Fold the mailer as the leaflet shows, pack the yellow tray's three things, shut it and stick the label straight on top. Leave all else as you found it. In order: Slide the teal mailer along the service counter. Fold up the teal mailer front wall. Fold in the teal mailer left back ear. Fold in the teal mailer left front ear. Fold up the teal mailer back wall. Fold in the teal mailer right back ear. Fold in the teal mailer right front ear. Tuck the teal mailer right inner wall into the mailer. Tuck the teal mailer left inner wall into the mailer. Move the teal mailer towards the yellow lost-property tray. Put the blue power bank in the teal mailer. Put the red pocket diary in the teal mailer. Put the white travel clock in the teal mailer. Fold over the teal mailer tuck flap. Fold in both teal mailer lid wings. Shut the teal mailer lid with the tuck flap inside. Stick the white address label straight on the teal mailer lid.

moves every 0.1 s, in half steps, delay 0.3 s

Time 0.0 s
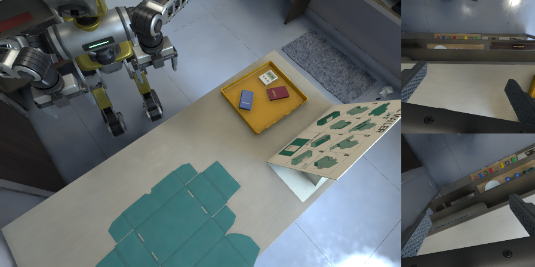C568 R408665339500600500590500543110e338623352 L473660372500600500590500544110e503619436

hold
B505500499
B517500496
B533500492
B546500489
B553499487
B553499487
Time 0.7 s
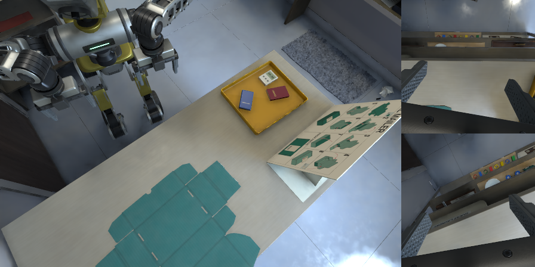C568 R409665336500600500590500543110e339623350 L475660367500600500590500543110e504619433

B547499489
B537500492
B522500495
hold
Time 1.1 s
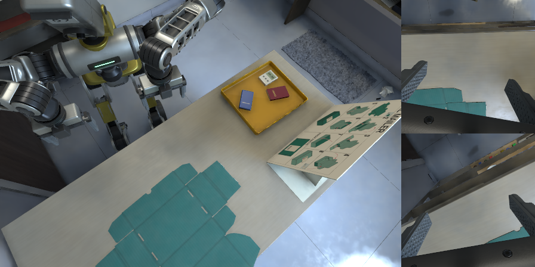C568 R415665314500600500592500539110e345623332 L482660343500600500592500540110e513619409

hold
hold
hold
hold
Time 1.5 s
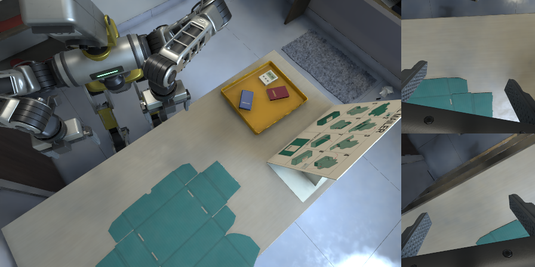C568 R417665307500600500592500538110e348623323 L484660335500600500592500538110e517619397

hold
R497510510509540498460 L508516459504460507460
R495520519517578499460e487496509 L517530418508420517460
R495524519520592497460e480494513 L519538404509406519460
R495522524520594497460e473498515 L519536405509404519500
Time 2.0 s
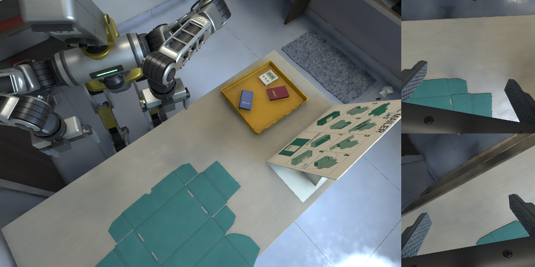C568 R417665307500600500592500538110e348623324 L484660335500600500592500538110e517619398

R493522525520594497460e467510507 L519536404507404519500
R494522521520592495468e459518505 L520536402507404519460e487540436
R496522522515592490500e445530505 L517534403509404519460e491548437
R495522524509594484500e430544505 L517536403507404519460e492552441
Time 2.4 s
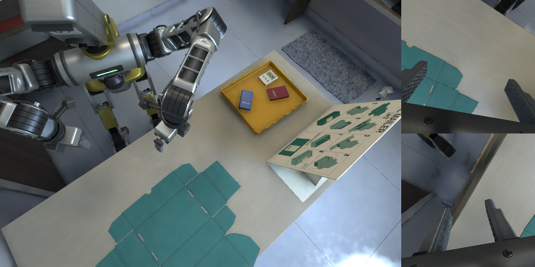C568 R416670312506599512597497474033e344622326 L488667316486599502549505587099e513622384

R493522523507594481500e429548509 L517536403495404517463e496536463
R493522523507594481500e435544517 L519536404486404513500e504524485
R495522524507594481500e445538520 L521534404480404511500e503520488
R494520521507588481500 L519536404480404511500e496518484
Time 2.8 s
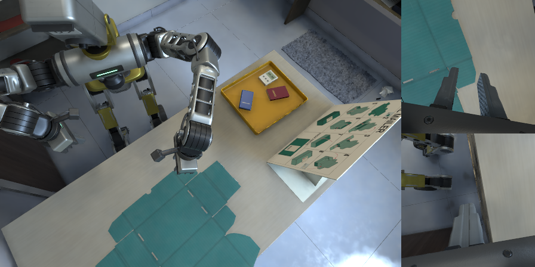C568 R415675317524596513556497418000e332628327 L492675295473596493478501598029e510632370

R497512512505554489500 L517536403480404511500e482520474
R499504504 L517534403478404510500e470524460
L520534402480404511500e454540450
R500500500500500500500 L517530409481412509500e438550439
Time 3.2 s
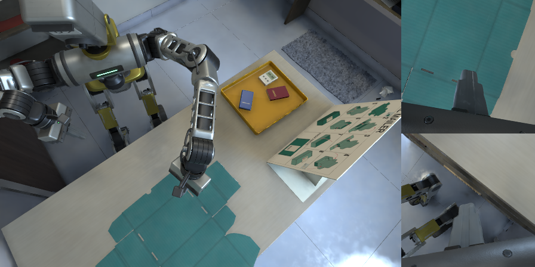C568 R413680322541591495490499400000e319636331 L496683274480591464418505558000e510637366

L508520444486444504500e453534462
L502506480493480502500
hold
hold
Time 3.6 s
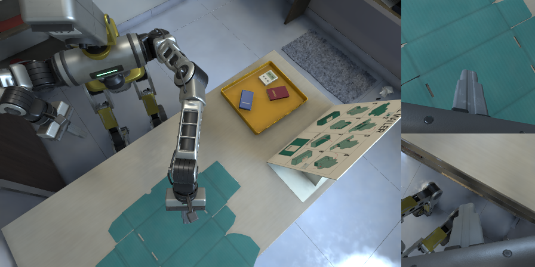C568 R413680322542591492482500402000e319636332 L500690254506584446400501491000e500645355

hold
hold
L488548499
L478592498e512532493
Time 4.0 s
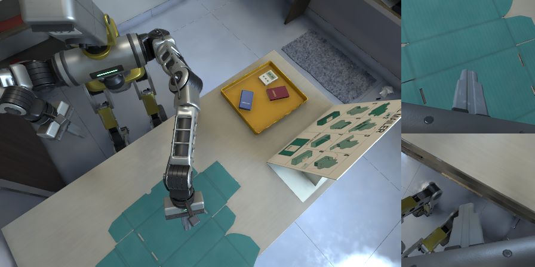C568 R413680322542591492482500402000e319636332 L501691251510583445402500482000e497647354

L482596499e513538491
L492568500
L498536501
L496518505
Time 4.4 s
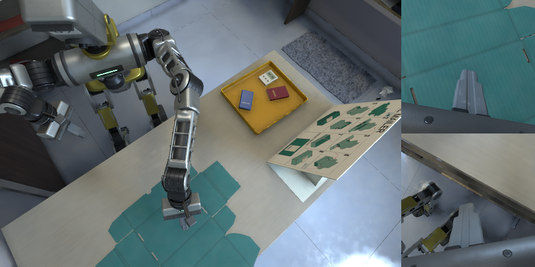C568 R413680322542591492483500402000e319636332 L498701251510583445402500482000e499650353

L482520526504500499500e518488511
L466518553506500500500e528470525
L453520570508500502500e529464529
R498500499 L451520571510498503500e524472526
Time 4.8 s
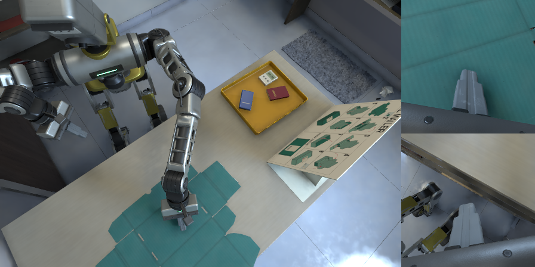C568 R413680322542591492483500402000e319636332 L497708251510582443402500482000e500653353

R494504498e495512495 L449520571512498503500e517476521
R490510497e491520493 L445520568512498503500
R490514499e491522493 L446520566512498503500
R490514499e491520495 L445520568512498503500
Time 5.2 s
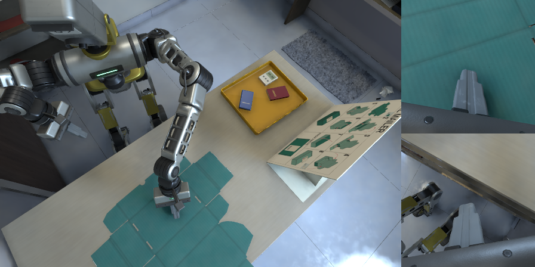C568 R413680322542591492483500402000e319636332 L490708262512582443402500481000e506645359

R488514499 L447520568513496504500
R490512499 L448520564513496504500
R494508500 L465520544513500504500
L483520522
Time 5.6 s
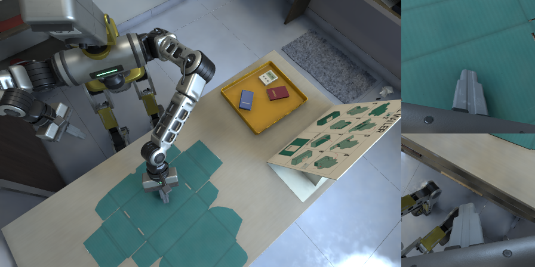C568 R411683322542591492483500402000e317641331 L480708274512583446402500478000e506638363

hold
hold
L476520535512496503500
R501504498 L460520559517494505500
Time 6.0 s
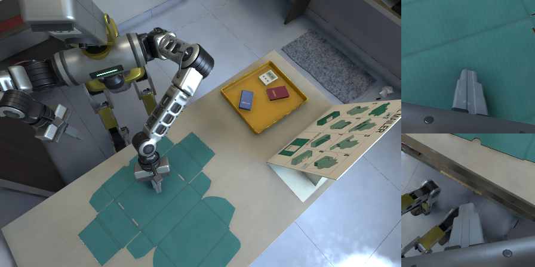C568 R410685322542591492482500402000e315643331 L474708282512585449403500476000e505634365

R497520497 L453522572519494505500
R493540494500496500500 L455522570521492506500
R491548493 L452522574523490507500
R491550493500496500500 L454522574523490507500e484488499
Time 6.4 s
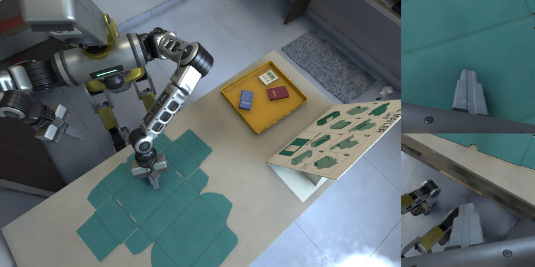C568 R410685322542591492483500402000e315643331 L471708287513587453403500474000e504632365

R491548493500496500500 L456522573524488509500e485492500
R491546493500496500500 L461522570524488509500
R495528495 L476522549519494507500
L486520527513498504500
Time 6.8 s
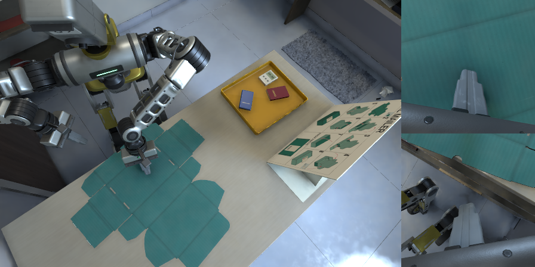C568 R408696321542591494486500401000e313650330 L461709302513593464406500466000e501628367

L493520519
hold
hold
hold
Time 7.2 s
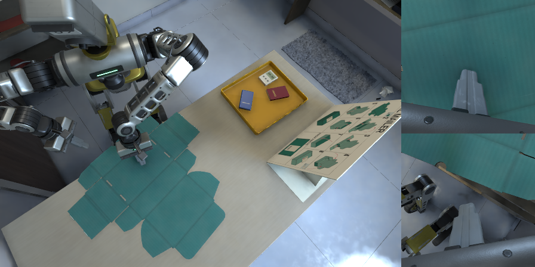C568 R407701320542591494487500401000e312652330 L458709308512595471408500461000e500627367

R504498499 L491518524
R506496500 L488516536
L490516535
L494516521
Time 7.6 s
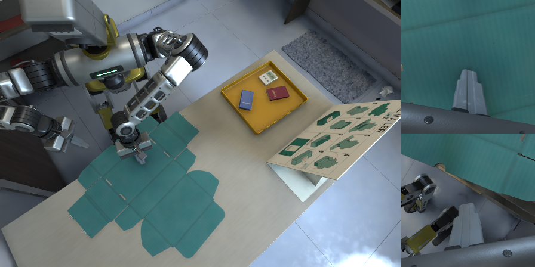C568 R407701320542591494487500401000e312652330 L457709308512595472408500461000e500627367

hold
hold
L497486510
L500460506505498505500
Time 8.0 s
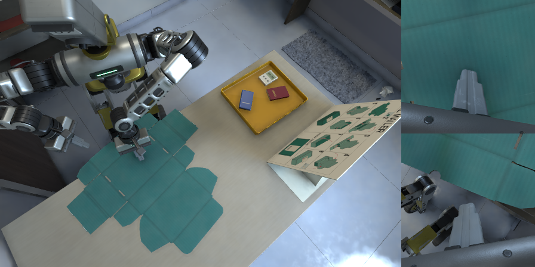C568 R408700320542591494487500401000e313651330 L456709312511595472408500461000e500626369

L515460485504478524500
L527486470506458543500
R502500499 L534502462507450554500
R501504498 L531506465506452552500
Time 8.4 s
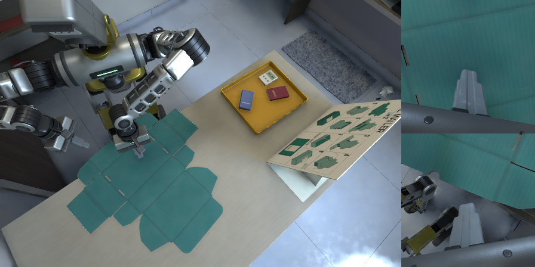C568 R408700320542591494487500401000e313651330 L456704313508596474409497459000e502625370

R498526493500496500500 L519532478503470532500
R494552486502492501500 L506554493
R490562483502492501500 L498542499
R492560485500492500500e491536493
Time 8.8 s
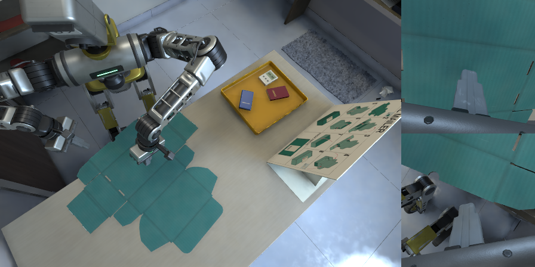C568 R408701320542591494487500401000e313651329 L463704305480595477435470430000e515634373

R498552487e499534489
R505536489
R515504485
R522476479
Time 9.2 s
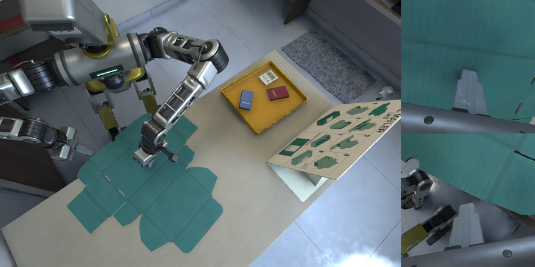C568 R406714316542591498493500400000e312657328 L463709305479595476437468429000e517637372

R520456481
R519448483
R526448480 L498516501
R532450476
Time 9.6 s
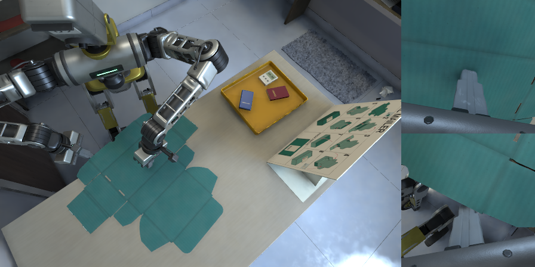C568 R409713313541591498493501400000e315657325 L463709305480595476437469429000e517637372

R537456471
R542462468
R546470463e543468479
R546478461e545470480
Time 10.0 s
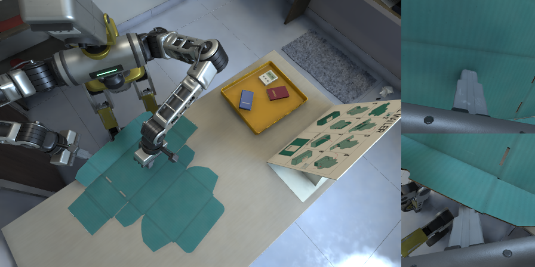C568 R414701308542591497493500400000e320651322 L463709305480595476437468429000e517637372

R547490459
R549500458
R547514459
R541524464
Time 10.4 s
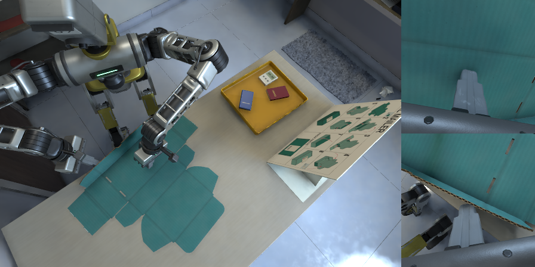C568 R422697302541591498493501400000e328646318 L463709305480595476437468429000e517637372

R526518476
hold
hold
hold
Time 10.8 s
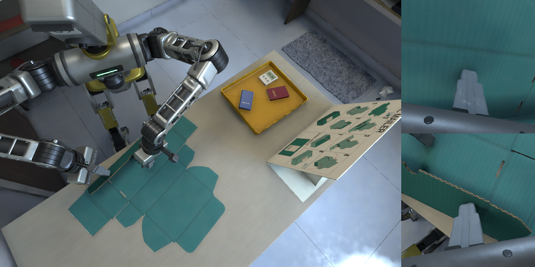C568 R431700294541591498493501400000e338645313 L463709304480595476437468429000e517637372

hold
hold
hold
R482478512
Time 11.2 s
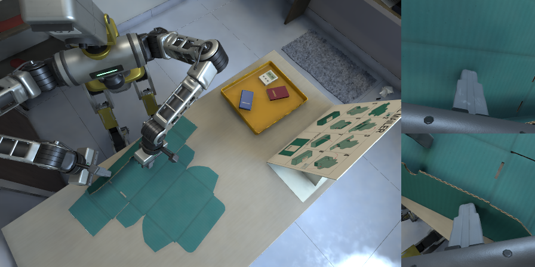C568 R431700294541591498493501400000e338645312 L463709304480595475437468429000e517637372

R461454526
R448446529
R447450518500500500540 L496508505502502499540
R459446482507504498540e471496521 L494470507503506497540
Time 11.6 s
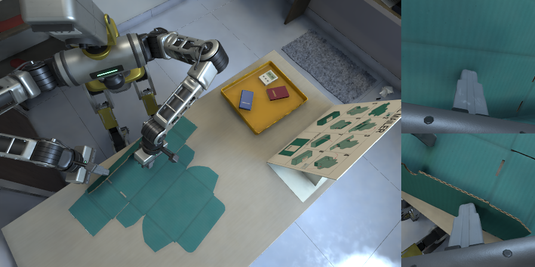C568 R428697296542591497493500400000e337645313 L463709304480595475437468429000e517637373

R473442449516510496540 L488426511502516492540
R486454440529520492530 L479412517500544479523e473460507
R491470443543528487500 L467426528500572465500e457458496
R493480444552532486500 L460438532497584458500
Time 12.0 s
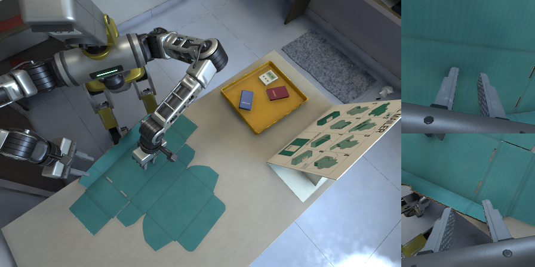C568 R419685295543590499491504401054e327645319 L463705305481595477434470431040e517636373

R497480445552534484500 L457446535497586460505
R496480447551534483500 L450464538493588473500
R494482446550534485500 L443482538489592487500
R497482445552534486500 L440494541488594497500
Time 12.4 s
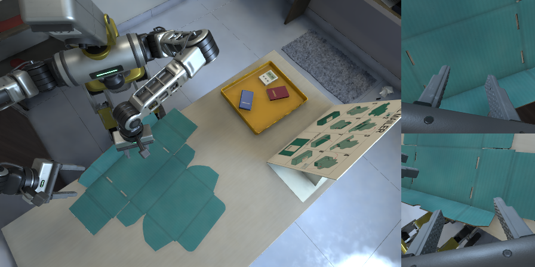C568 R417677281555581521470542414070e332647315 L454687312498598482401495484056e506626372

R496482447548532485500 L439504541490590499500
R497490468529520492500 L454524529492564500500e507516490
R499498489 L478544512496536501500e505518489
L498562499
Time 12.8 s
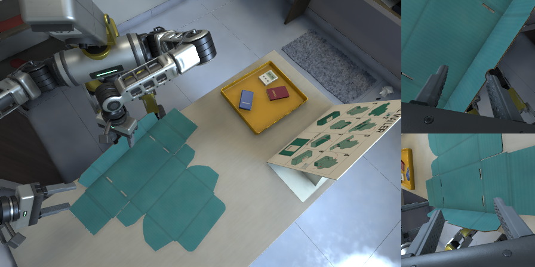C568 R416674271569565532460571442070e336650311 L443685320491597478410502544056e507627372

R500500500498500499500 L511566491499504502466
L518542487500500500500
R500500500 L519514485500498500465
L514502487
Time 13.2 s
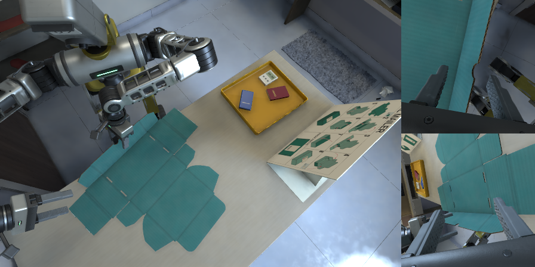C568 R416673268572561533458577451070e338652310 L439695322486597478424504564051e509632369

hold
hold
R502506499505500497500 L504502501500504500500
R509530496527504485500 L517502515500520500500
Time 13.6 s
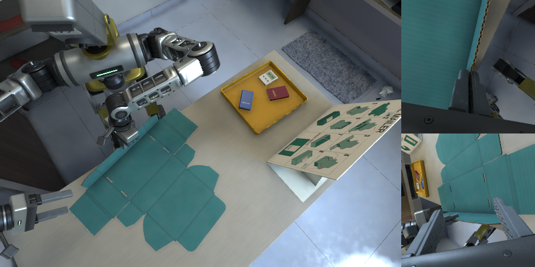C568 R416673268573560533459576451070e338652310 L442698320486596478423504564003e511635369

R517558490551510473500 L532502528500538500500
R520572487563512468500 L543502531500548500500
R520566489561510467500 L546502528500550500500
R510540493537508479500e513544489 L551500525502548501500
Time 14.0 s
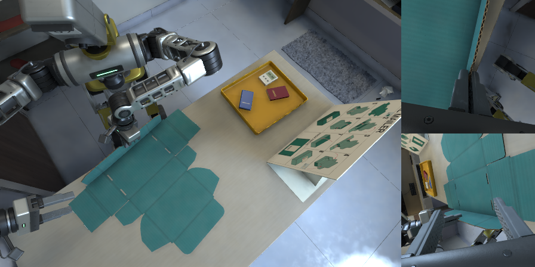C568 R417677268577550539464586463070e338655309 L444698322484596479430504572003e513636370

L554496522501548502500
R502498501 L558480516498546508500
L557464510496540515500
L548446507495528526500
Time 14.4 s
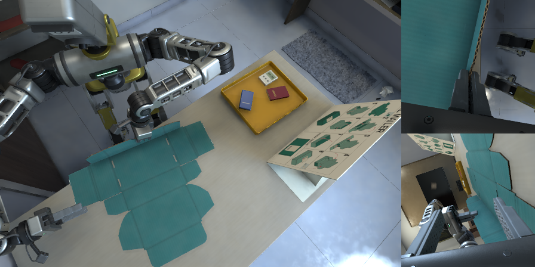C568 R420689265587519546480598498070e342670305 L455698328477596487461504592003e524643377

L536438504496514530500e531518551
L520460502496504520500
hold
L498500499
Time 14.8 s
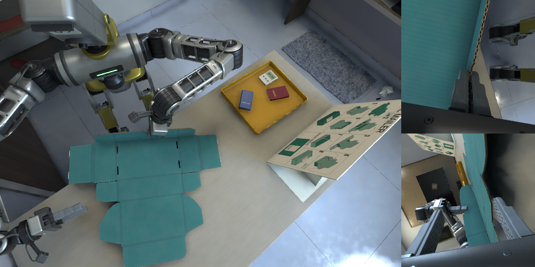C568 R420688266587520546479598497070e342669305 L466689330460591491486504599003e534650387

hold
hold
hold
hold
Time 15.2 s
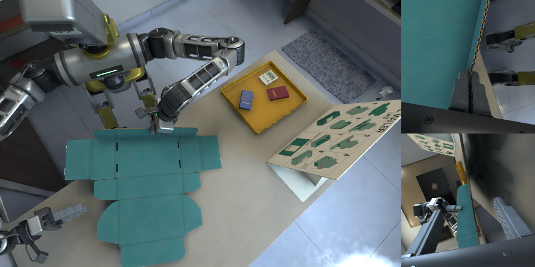C568 R420688266587520546479598497070e342669305 L468686330456589490486504599003e536651391

L498500501
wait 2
L500500500
hold
R522506510504500501466
R558516529510502501500
R585520543512502501500
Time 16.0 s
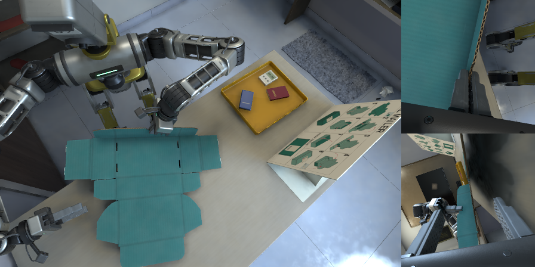C568 R420688266587520546479598497070e342669305 L467686330456589490486504599003e536651391

R591520547
R580516541
R558512531
R534508518
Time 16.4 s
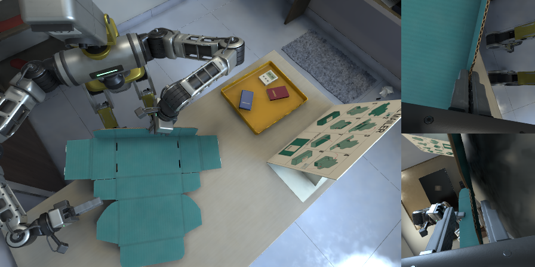C568 R434692272587518546478598504036e343671305 L467686330456589490486504599003e536651391

R514504508
hold
hold
R498500499500500500464
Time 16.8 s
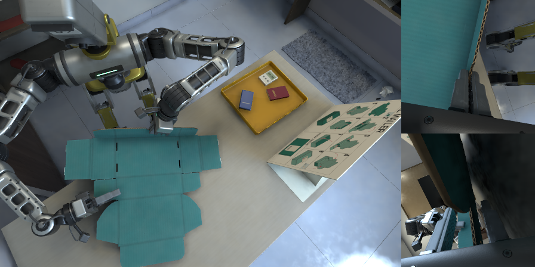C568 R445694278587518546478598503036e347672303 L467686330456589490486504599003e536651391

Re502494499
hold
hold
hold
hold
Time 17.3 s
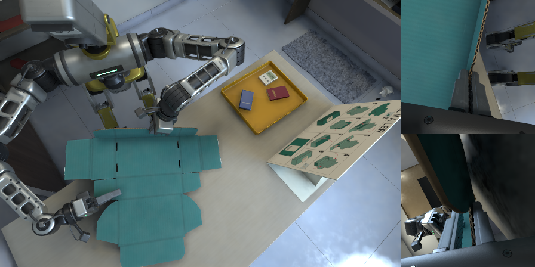C568 R445694278587518546478598504003e347671303 L467686330456589490486504599003e536651391

hold
hold
hold
R500498500
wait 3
L500500500502500499540
L500500500502500499540
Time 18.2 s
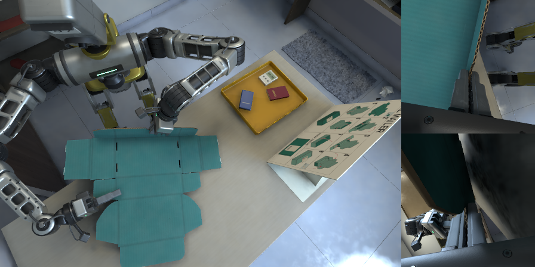C568 R445694278587518546478598503003e347671303 L467686330455589490486504599003e536651391

L500500500500500500537
L500500500
L512482501
L534446504500498500500
L553440503500484500500
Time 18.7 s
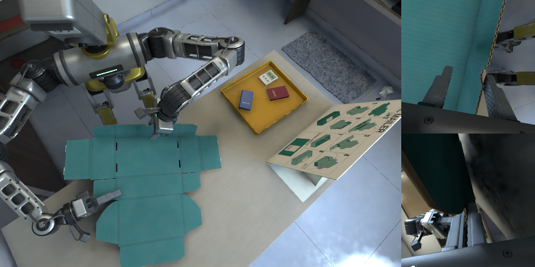C568 R445694278587518546478598503003e347671303 L467686330455589491486503599045e536651391

L561468497503462503500
R504494501488496497500 L566498488503448503460
R509488498467488493500 L572512479503448505460
R511482497453482489500 L577520470500466506460
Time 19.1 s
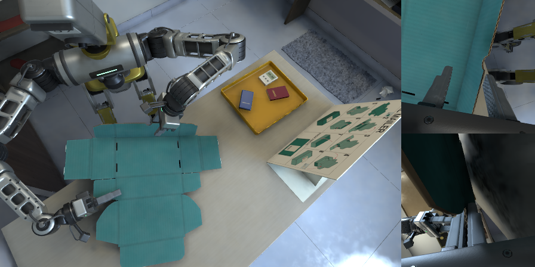C568 R445694278587518546478598503003e347671303 L474677331456589488481504598045e537649395

R511484497449482490500 L580532458498492508500
R509490498449482488500 L580538452496510507500
R508494500449482488500 L578540452496516507500
R506498502448480487500e511486499 L576542451495516509500e495520467
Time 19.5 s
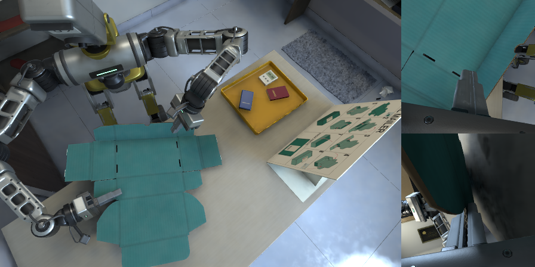C568 R446691278585523548484597481003e350670303 L490679326458587475449500586000e540653403

R503502503448480487500 L579542450495514509500e491516460
R501506504448480487500 L561532461496510505500
R499508504446482485500 L526516482498504501500
R497512503447484483500 L505502497
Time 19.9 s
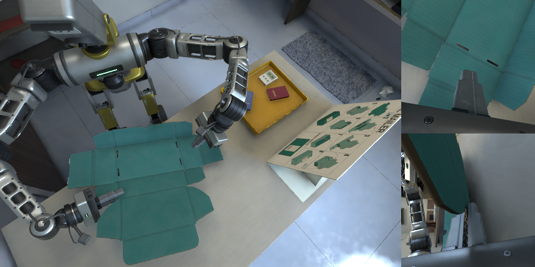C568 R448689278582531548500584446003e352668302 L507687316450584477457499590000e541658398

R495516503449484481500
R495520503450484479500
R493522502448486479500e480512505
R493526504448488477500e473514507
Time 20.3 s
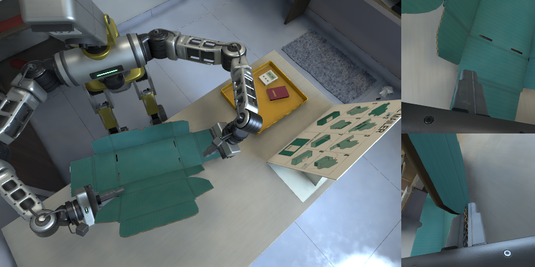C568 R448691278582536544521552417003e349670303 L515692311447582478461500592000e539660394

R491530504451488476500
R494526500462490481500
R496512499
R500500500494498498500
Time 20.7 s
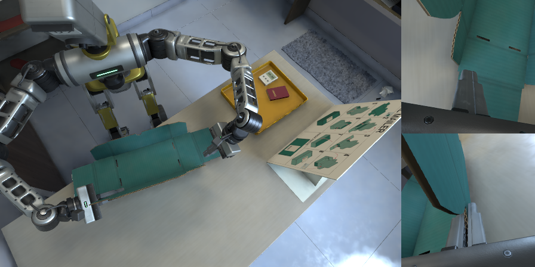C568 R447695279585536538534519408003e345673304 L515692311447582478461500592000e539660394

hold
hold
hold
L496528463498500506500
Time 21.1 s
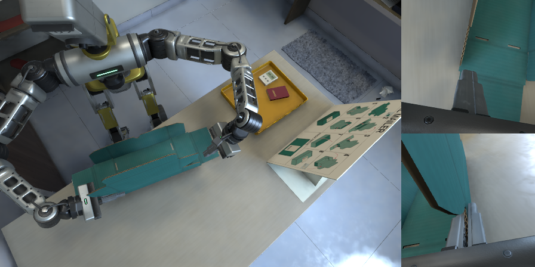C568 R447698279587535536538501408003e343676305 L515692311447582478461500592000e540660394

L488552434495500509500
L466542453498500508500
R500500500498500499500 L447512495499498504500
L445498532498484499500
L450498552501468498500
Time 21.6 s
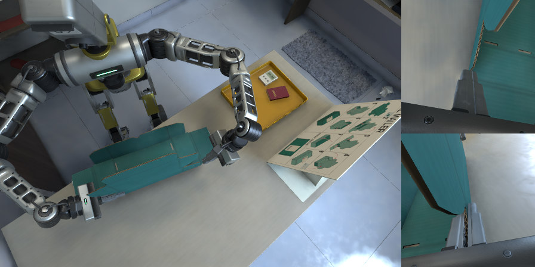C568 R447698279586535536538501408003e343676305 L513699302444579477461500592000e537664386

L443498546503454497500
L438500528505442495500e507466548
L439500510503436497500e498458522
L447500495502434501500e492462500
